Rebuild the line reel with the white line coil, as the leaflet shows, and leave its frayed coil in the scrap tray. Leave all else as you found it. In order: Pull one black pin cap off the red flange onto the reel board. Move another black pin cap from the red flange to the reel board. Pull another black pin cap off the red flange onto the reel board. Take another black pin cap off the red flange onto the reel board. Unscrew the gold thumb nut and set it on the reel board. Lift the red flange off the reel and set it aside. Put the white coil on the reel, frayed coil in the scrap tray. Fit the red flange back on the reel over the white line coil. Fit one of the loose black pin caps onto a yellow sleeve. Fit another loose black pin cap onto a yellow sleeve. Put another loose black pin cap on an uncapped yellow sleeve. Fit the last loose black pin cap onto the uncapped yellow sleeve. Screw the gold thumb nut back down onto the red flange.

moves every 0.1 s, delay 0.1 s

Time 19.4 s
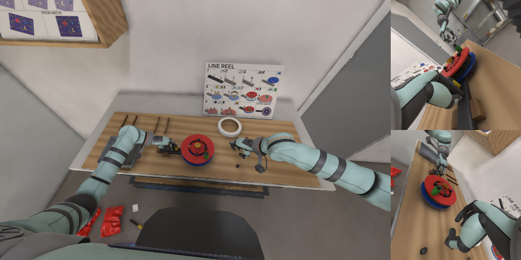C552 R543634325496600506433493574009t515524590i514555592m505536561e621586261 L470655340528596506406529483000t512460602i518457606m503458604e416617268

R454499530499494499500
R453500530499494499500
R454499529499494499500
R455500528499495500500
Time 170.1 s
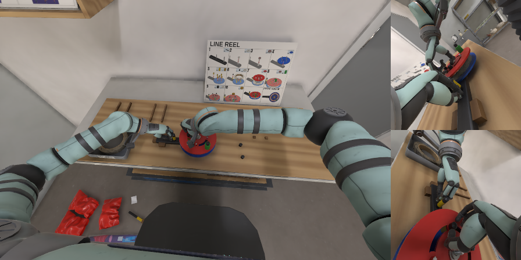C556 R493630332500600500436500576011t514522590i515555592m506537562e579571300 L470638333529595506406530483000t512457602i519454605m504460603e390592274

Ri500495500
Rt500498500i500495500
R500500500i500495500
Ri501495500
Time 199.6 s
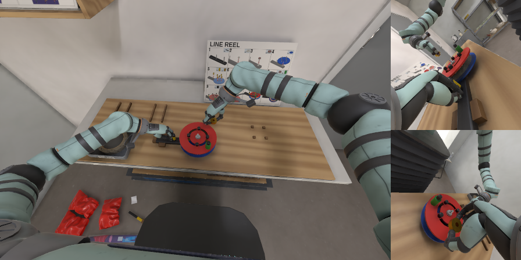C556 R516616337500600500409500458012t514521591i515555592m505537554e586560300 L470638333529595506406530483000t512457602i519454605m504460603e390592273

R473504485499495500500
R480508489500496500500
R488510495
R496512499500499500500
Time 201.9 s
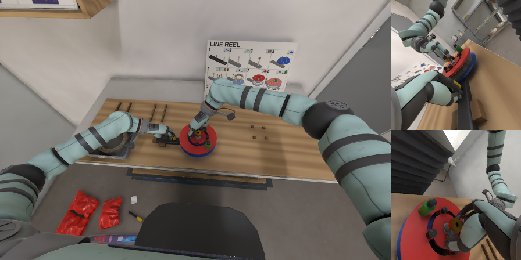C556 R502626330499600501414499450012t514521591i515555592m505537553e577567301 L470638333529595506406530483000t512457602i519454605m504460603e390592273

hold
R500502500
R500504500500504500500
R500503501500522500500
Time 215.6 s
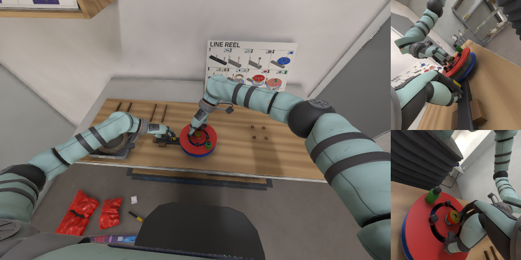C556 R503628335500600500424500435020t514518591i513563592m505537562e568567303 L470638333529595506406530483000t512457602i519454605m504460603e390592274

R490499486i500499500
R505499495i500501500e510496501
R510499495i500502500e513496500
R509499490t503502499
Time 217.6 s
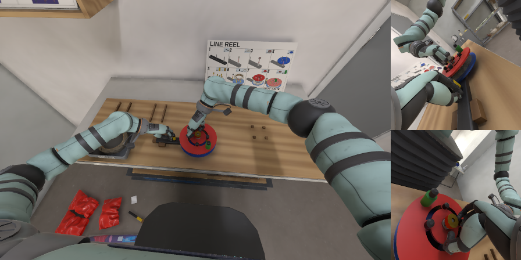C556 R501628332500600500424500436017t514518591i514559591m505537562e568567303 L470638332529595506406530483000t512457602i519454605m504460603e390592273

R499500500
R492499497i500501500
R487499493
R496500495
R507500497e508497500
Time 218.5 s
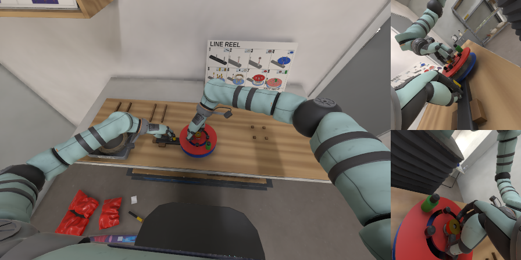C556 R502628328500600500424500435020t510516591i514561592m505537562e572566302 L470638332529595506406530483000t512457602i519454605m504460603e390592273

R510500500t504504498 L499514499
R519500515t502505498
R510500514t499502499
R495500507t498500500 L499515499
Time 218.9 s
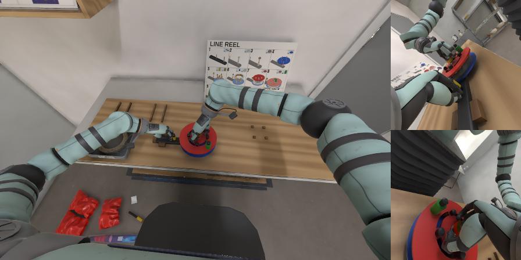C556 R507628329500600500424500436018t516518590i514561592m505537562e576566302 L470638333529595506406530483000t512457602i519454605m504460603e390592273

R490500508
R490500512i499497499
R495500515t499499500i499496499
R500499512i499495499
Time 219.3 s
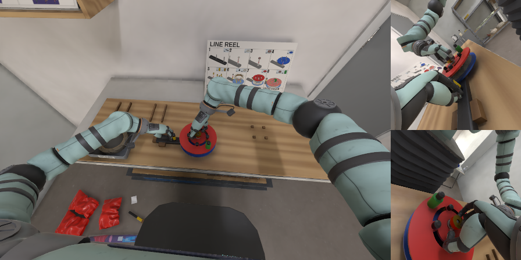C556 R504628332500600500424500435019t515519590i514564592m505537562e570567303 L470638333529595506406530483000t512457602i519454605m504460603e390592274

R500499498i500495499
R498499485i500495499
R499500486
Ri500497499
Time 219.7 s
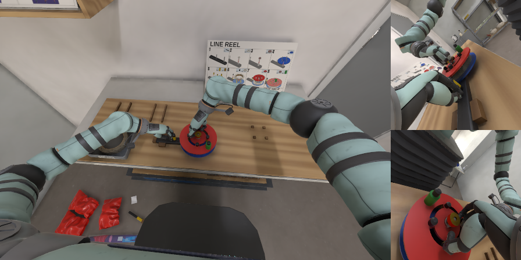C556 R503628331500600500423500436018t514518590i514561592m505537562e570567302 L470638333529595506406530483000t512457602i519454605m504460603e390592273

Ri500499499
Ri500501500
hold
hold
R499500500500491500500t500505500i500496500e490497502
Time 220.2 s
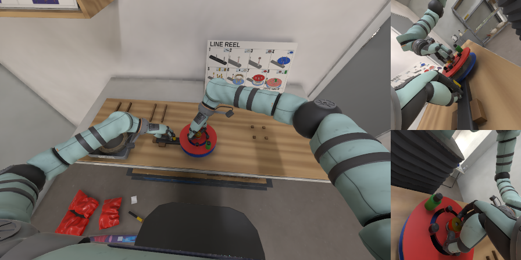C556 R503628330500600500424500436018t514518590i514559591m505537562e572567302 L470638333529595506406530483000t512457602i519454605m504460603e390592274

R498500500500484500500
R499500501500488500500i501496500
R499500501500495500500t500502499i500497499
Rt501512496i502489495m500500498
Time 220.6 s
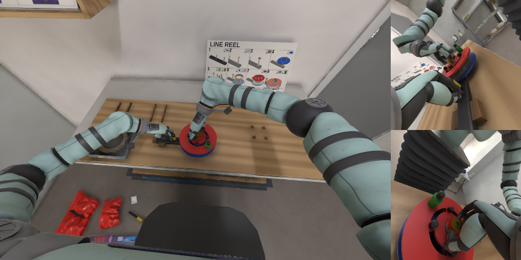C556 R502629330500600500435500424014t514520591i514557591m505537562e567566303 L470638333529595506406530483000t512457602i519454605m504460603e390592274

Rt502520491i504482489m500500497
Rt502523489i504480488
Rt502523489i504479488m500500497
Rt502523489
Rm500500497
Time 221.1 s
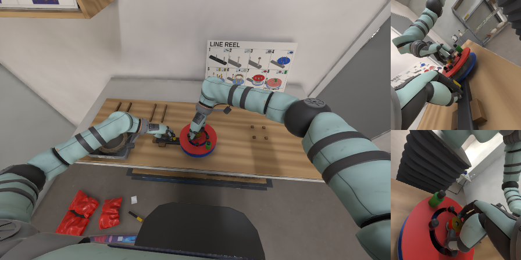C556 R502629330500600500435500424011t515522590i515555590m505537558e566567303 L470638333529595506406530483000t512457602i519454605m504460603e390592273

R500499500t502523488
hold
R500500500500501500500m500500498
R500500500500510500500
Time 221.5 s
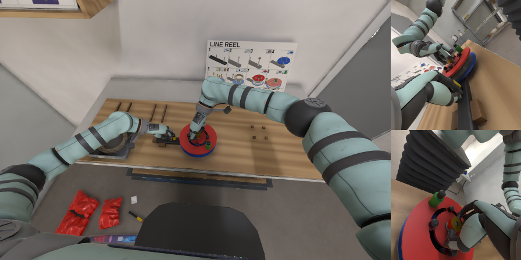C556 R502629330500600500435500424011t515522590i516555591m506537556e566566303 L470638333529595506406530483000t512457602i519454605m504460603e390592273

R500499500500519500500
R500499500500523500500m500501498
R500500501499524500500
R499500501499524500500e520495497
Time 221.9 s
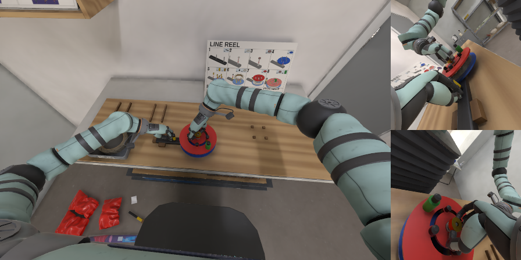C556 R502629330500600500416500445011t511523591i516555591m506537554e573566302 L470638333529595506406530483000t512457602i519454605m504460603e390592273

R499499501500522500500
R499499501500514501500
Rt509523487
hold
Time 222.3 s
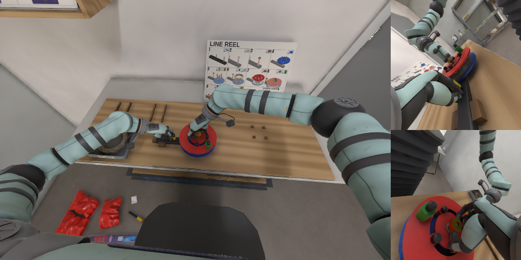C556 R502629330500600500405500469011t509523590i517555591m506538553e580564301 L470638333529595506406530483000t512457602i519454605m504460603e390592274

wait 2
R499500501
hold
R499499501
Rt510523487
R499500501500498500500t507515493i501486493
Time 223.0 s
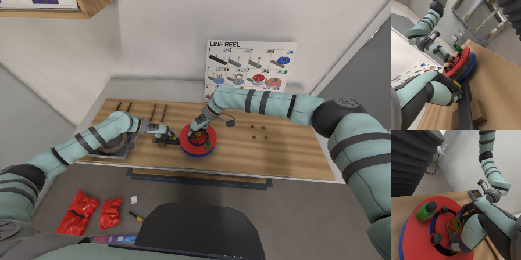C556 R503629330499600500405499469011t509523591i517555591m506538553e581565301 L470638333529595506406530483000t512457602i519454605m504460603e390592274

R499500501500493500500t501503499i500497499
R499499501500489499500t500499500i499500500
R498500501500487499500t499498500i499501500
R498500501500487500500t499498499i500501499
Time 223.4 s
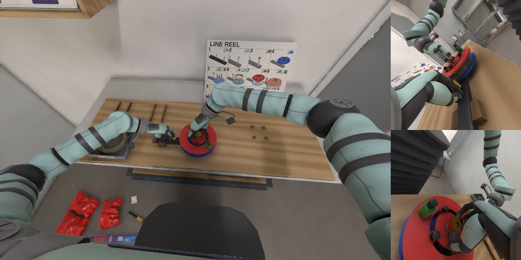C556 R503628330500600500410500457013t510522591i516557592m506538553e579565301 L470638333529595506406530483000t512457602i519454605m504460603e390592273

R499500500500489500500t498498499i500502499
R499499501500491500500t499493500i499508500m500499503
R500497501t500489500i497511501m500500505
R500494501t502490499i497508500m500500505 L499514498
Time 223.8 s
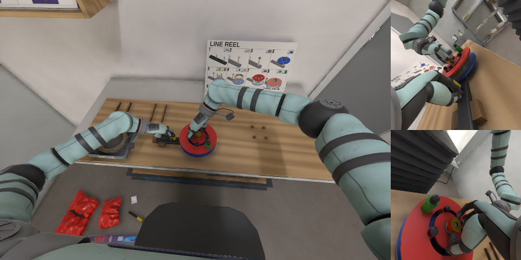C556 R502628330499600500417500444021t509516591i516561591m506537554e574566302 L470638333529595506406530483000t512457602i519454605m504460603e390592273

R500489501t503496499i498504500m500500505 L498511498
R500484500t503500500m500499504 L496506499
R500478500t502501500m500499504 L493499499
R500475499 L488490499
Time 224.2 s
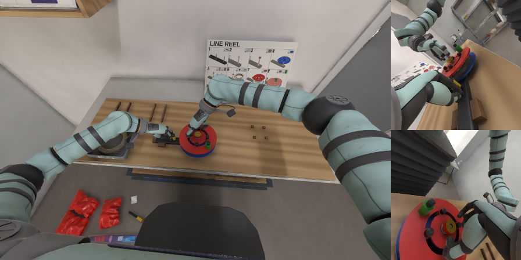C556 R502623330500600500417500444029t512510591i513567591m506537561e575564301 L469637332528596505406528483000t513457602i519454605m504460603e389591272

R500474498e502482503 L485480500
R500477498 L487478499
R501487498 L494487498
hold
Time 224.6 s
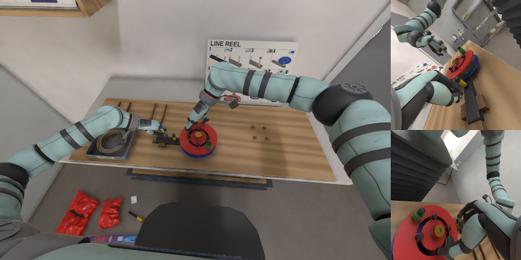C556 R502613329500600501417500444029t512511591i513567591m505536562e578556302 L464630332527596505405528483000t513457602i519454605m504461604e386586271

L501499500t501497499i499507498m500501500
Lt500503501i499503499m500499501
Li499502499
hold
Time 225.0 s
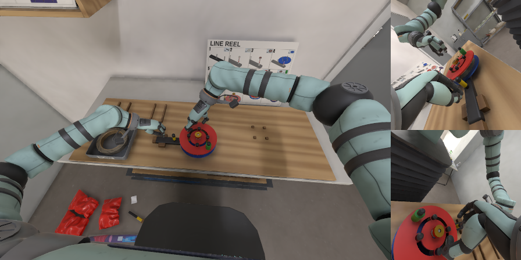C556 R502613329500600500417500444029t512511591i513567591m505536562e578556302 L464630332527596505405528483000t513459602i518454606m504461604e385585271

R502499497 Li500502499
R502499497
Lt499502500m499498501
Li500502500
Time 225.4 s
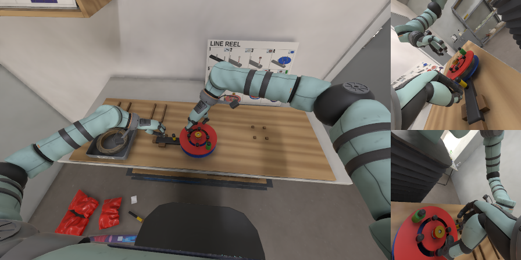C556 R503613329500600500417500444029t512511591i513567591m505536562e578556302 L464630332527596505405528483000t513459602i519453606m504461604e385585271

hold
R501499498
R509498497500505500500t501495504i499506505 L499496499500499501500t499507501i500498500m499495502
R520497496500514500500t500493506i499508507 L496492498499497503500t499521503i502486502m498481504
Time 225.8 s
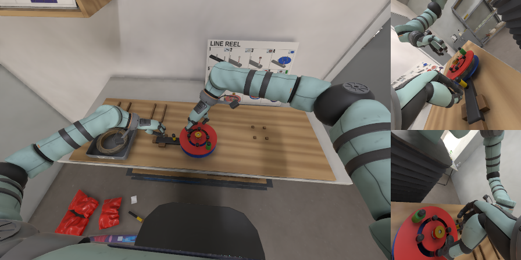C556 R503613328500600500416500445029t512511591i513568592m505536562e578556302 L464630332527596505405528483000t513459602i519453606m503461604e385585271

R527497495500519500500 L493489498498496504500t499535502i501474501m499468502
R529497495500519500500t500496503 L492486498498495505500t500534501i500473500m500470500
R528497495500519500500t500498502 L490485499499495506500t500522499i498482498m502480498
R528497495499519500500 L490485499499495506500i498492498
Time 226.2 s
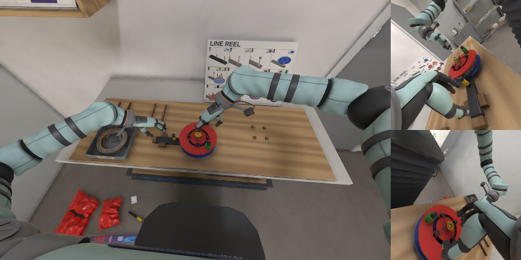C556 R514612327500600501405500470040t513503597i512576598m505536562e592554297 L460625331520598504405521476051t512492605i520428607m502430606e382580271

R528497495499519500500 L490486498498495505500i499498499
R528497495500520500500e527487482 L490486499498495505500t500501500
R527496495500520500500e524485482 L491486499498495505500
R527496495500519500500 L491487498498495505500t501499501i499501500
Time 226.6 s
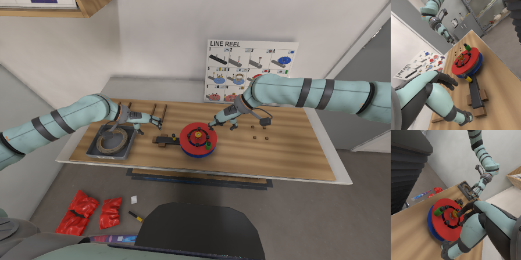C556 R527611325500600500400500501041t513503598i512576598m505536562e607549289 L455620331512599503406512468062t512498604i518423606m503424605e378572271

R528497495500519500500 L492488499499496505500
R528497495499519500500 L493489499499496504500
R527497496499519500500 L493490499499496504500
R527497496500520500500 L493491499499497504500
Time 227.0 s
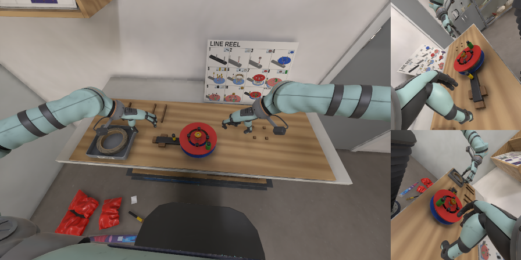C556 R539610324500600500405500531041t513503598i512576598m505536562e617543279 L451615331505600502408505461060t513497605i518424606m503424605e376565271

R525496495500519500500 L495492498499498503500
R523497495500517500500 L496492499499498502500
R516497497500511500500 L497494499499498501500
R507498498500504500500
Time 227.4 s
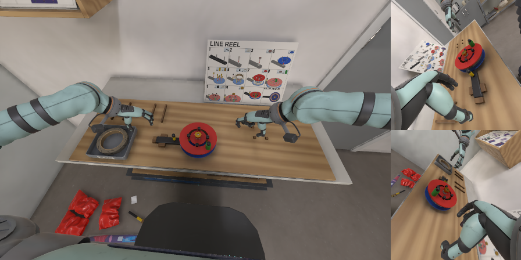C556 R549609322499600500417499555041t513503598i512576598m505536562e623538270 L448612331501600500409501458060t513497605i518424606m503424605e375561271

hold
hold
hold
hold
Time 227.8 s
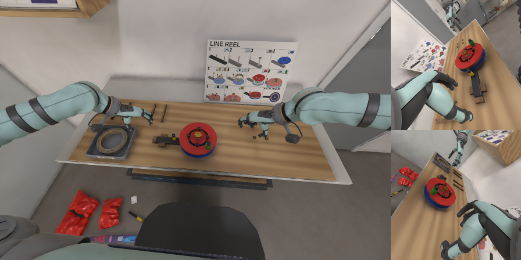C556 R550609322499600500418500557041t513503598i512576598m505536562e624538268 L448612331500600500410500457060t513497605i518424606m503424605e375561271

hold
hold
hold
hold
